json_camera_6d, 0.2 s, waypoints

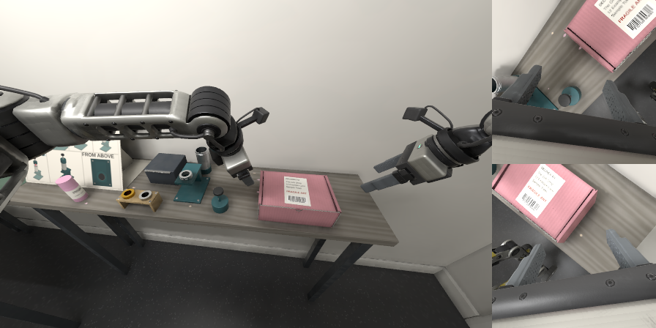R 319 32 406, -34 45 83, 73 -43 53, 90. L -9 5 438, 22 39 89, 36 82 -45, 90. Base. Head 6 39. Camera 477, 0 -78 -63
{"right": {"position": [0.319, 0.032, 0.406], "rotation": [-0.594, -0.785, 0.177, 0.728, -0.431, 0.534], "gripper": 0.090}, "left": {"position": [-0.009, 0.005, 0.438], "rotation": [0.907, -0.418, -0.042, 0.357, 0.820, -0.446], "gripper": 0.090}, "base": [0.000, 0.000, 0.000], "head": [0.100, 0.681]}

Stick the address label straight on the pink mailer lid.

{"done": true}
